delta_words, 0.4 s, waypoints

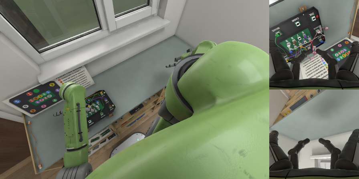R 322 576 538, -7 87 49, -99 0 -14, 126, tips 18 -98 131, 18 104 128, -18 21 146, -18 -22 147. L -341 623 205, -37 93 1, -91 -36 -21, 126, tips 18 102 129, 18 -104 128, -18 -11 146, -18 13 147. Base. Camera 785, 0 87 49, 100 0 0

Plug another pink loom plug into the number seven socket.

R right 0t500500500i500500500m500500501r500500500 L right 27 down 29 away 11 tipaway 21 ccw 13 tipright 7m501507497r498494497 B500500500
